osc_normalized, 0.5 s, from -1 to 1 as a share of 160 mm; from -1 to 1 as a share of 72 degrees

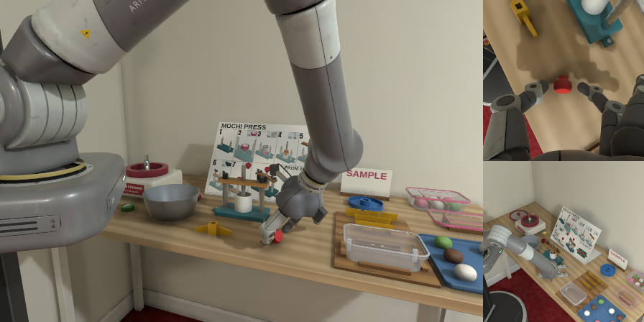R 514 117 33, -17 50 -85, 89 45 9, 53, tips 0 -40 177, 30 124 157, 0 37 178, -30 125 157. Base. Camera 252 -490 355, 25 94 -21, 97 -26 1

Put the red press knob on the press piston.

[0.008, -0.013, -0.041, 0.187, 0.105, 0.016, 0.30, 0.000, 0.000, 0.000, 0.000, 0.000, 0.000, 0.000, 0.000, 0.000, 0.000, 0.000, 0.000, 0.000, 0.000, 0.000]
